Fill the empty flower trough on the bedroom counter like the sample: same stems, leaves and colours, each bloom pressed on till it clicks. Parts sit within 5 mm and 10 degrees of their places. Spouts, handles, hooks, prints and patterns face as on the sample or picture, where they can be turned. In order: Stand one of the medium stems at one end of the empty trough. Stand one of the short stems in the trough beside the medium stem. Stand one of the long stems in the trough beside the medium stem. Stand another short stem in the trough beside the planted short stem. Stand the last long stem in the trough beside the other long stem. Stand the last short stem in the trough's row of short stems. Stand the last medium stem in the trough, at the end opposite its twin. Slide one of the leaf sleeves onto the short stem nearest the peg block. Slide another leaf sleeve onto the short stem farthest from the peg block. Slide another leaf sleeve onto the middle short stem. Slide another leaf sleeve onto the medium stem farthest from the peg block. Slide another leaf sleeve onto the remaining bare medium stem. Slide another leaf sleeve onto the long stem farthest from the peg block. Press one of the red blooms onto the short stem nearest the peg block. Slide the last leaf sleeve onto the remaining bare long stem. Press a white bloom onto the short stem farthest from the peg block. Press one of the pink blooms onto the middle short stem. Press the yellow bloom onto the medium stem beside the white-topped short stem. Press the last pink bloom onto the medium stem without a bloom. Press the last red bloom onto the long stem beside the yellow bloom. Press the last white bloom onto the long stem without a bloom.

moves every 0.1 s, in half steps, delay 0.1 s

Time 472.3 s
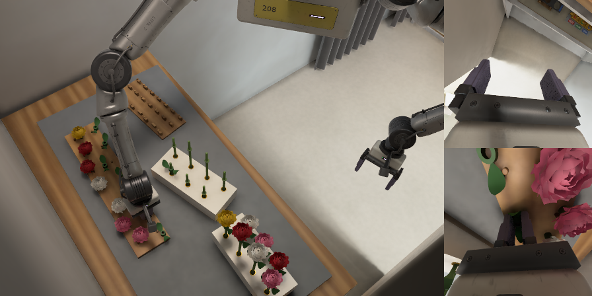C558 R448822389500600500418500443015e436713440 L625798409479594473421500561094e691696425

hold
hold
hold
R500476500
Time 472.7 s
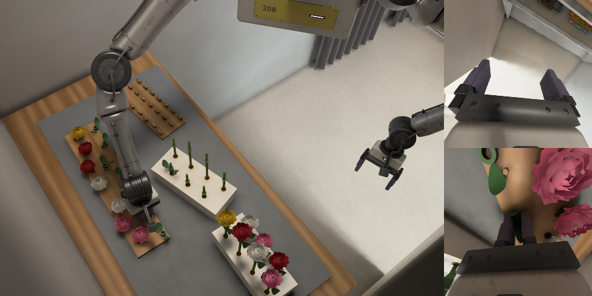C558 R448822389500600500418500443015e436713440 L625798409479594473421500561094e691696425

R508450501500498500500
R529432506500494500500e466444499
R553430511500490500500e471444494
R571434514500486500500e481452492
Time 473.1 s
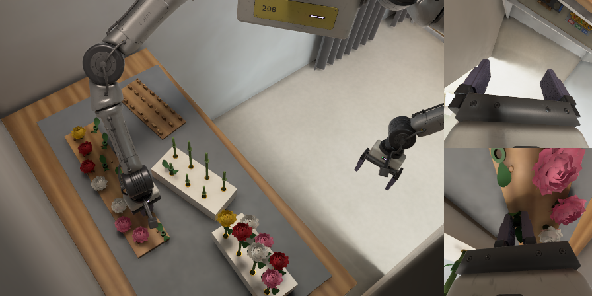C558 R450814390500600500419500442015e432707441 L625798409479594473421500562094e691696425

R580440517500484500500e489464491
R584442517500484500500e497470486
R584444517502484500500e503474484
R584444515502484498500e506476481
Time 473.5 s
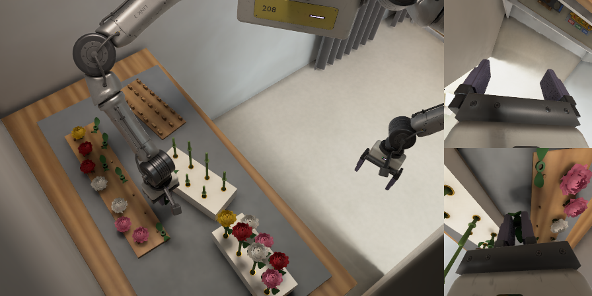C558 R466801393499600499425499433015e429698439 L625798409479594473421500562094e691696425

R584444517500484498500e510478477
R586446517500484500500
R582450517500484500500
R567468512500488500500
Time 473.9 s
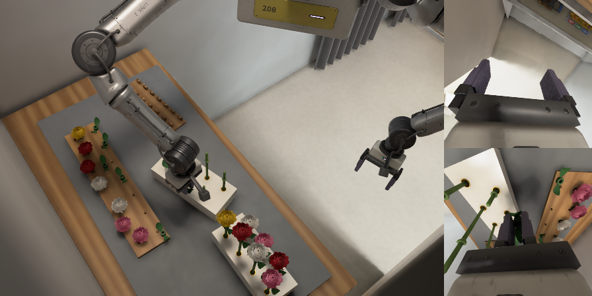C558 R483789396500600499433499425015e431693434 L625798409479594473421500562094e691696425

R547488510502492500500
R529498506502494500500
R516500503
hold
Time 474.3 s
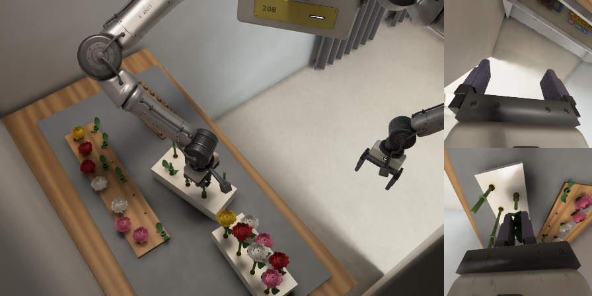C558 R494785398500600500439500421015e434693430 L625798409479594473421500561094e691696425

hold
hold
hold
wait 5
R500518500
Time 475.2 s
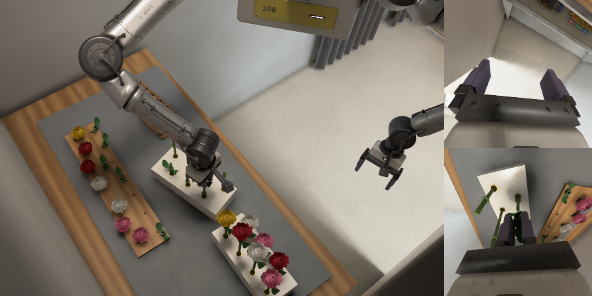C558 R495785398500600500439500421015e435693430 L625798409479594473421500562094e691696425

R502536500
R502538502
R502524500
R498518500
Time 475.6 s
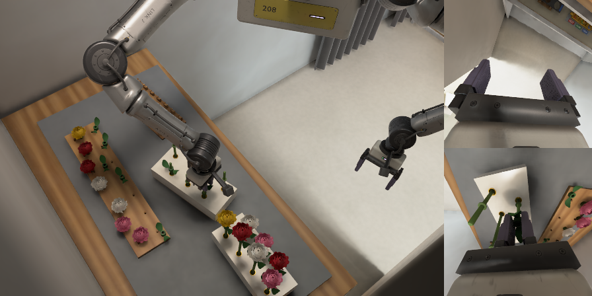C558 R495791398500600500439500421015e436697430 L625798409479594473421500561094e691696425

R500520498
R500530500
R500538500e514518497
R498544502e516520497
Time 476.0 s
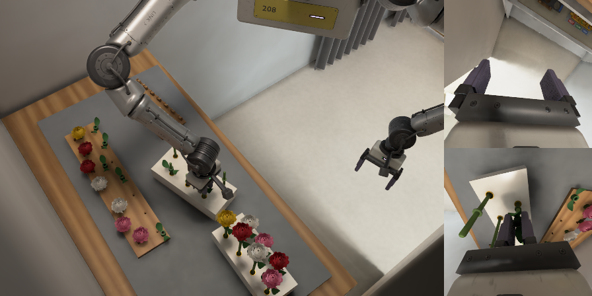C558 R495796398500600500439500421015e438700430 L625798409479594473421500561094e691696425

R500540500498500500510
R500526502500500500508
R500510502
hold
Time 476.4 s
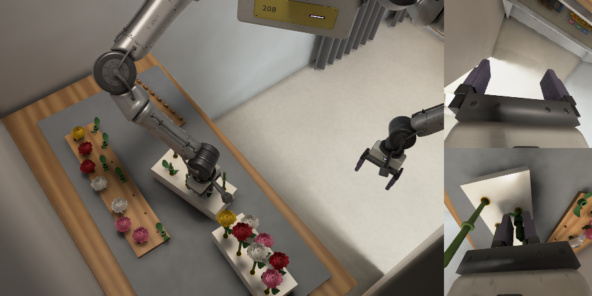C558 R495803399500600500439500421025e441704429 L625798409479594473421500562094e691696425

hold
R500500500
hold
hold
hold
